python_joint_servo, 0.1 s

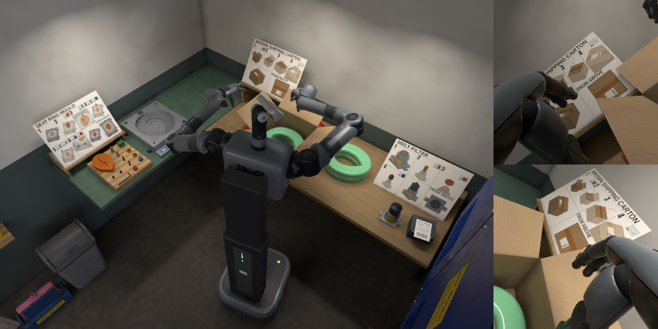R joints 92 51 -91 99 63 -38 51, 669 17 362, 14 8 -99, 81 56 16, 83, tips 17 -3 124, 28 96 125, 6 97 125, -17 96 121. L joints -2 62 4 116 64 -35 2, 608 363 347, 49 -18 -85, -80 29 -52, 96, tips 17 13 122, 29 -106 123, 6 -107 125, -18 -107 121. Torso joints 829. Base. Camera -936 -394 1694, 60 28 -75, 40 -92 -2
right.servo_j([1.599, 0.883, -1.581, 1.720, 1.101, -0.664, 0.883])
right.gripper.move(0.083)
right.move_thumb(0.017, -0.003, 0.124)
right.move_index(0.028, 0.096, 0.125)
right.move_middle(0.006, 0.097, 0.125)
right.move_ring(-0.017, 0.096, 0.121)
left.servo_j([-0.037, 1.087, 0.076, 2.026, 1.120, -0.610, 0.030])
left.gripper.move(0.096)
left.move_thumb(0.017, 0.013, 0.122)
left.move_index(0.029, -0.106, 0.123)
left.move_middle(0.006, -0.107, 0.125)
left.move_ring(-0.018, -0.107, 0.121)
torso.move(0.829)
base.move(0.000, 0.000, 0.000)

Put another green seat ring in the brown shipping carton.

right.servo_j([1.577, 1.002, -1.573, 1.749, 1.205, -0.616, 0.724])
right.gripper.move(0.088)
right.move_thumb(0.017, -0.006, 0.124)
right.move_index(0.028, 0.099, 0.125)
right.move_middle(0.006, 0.100, 0.125)
right.move_ring(-0.017, 0.099, 0.121)
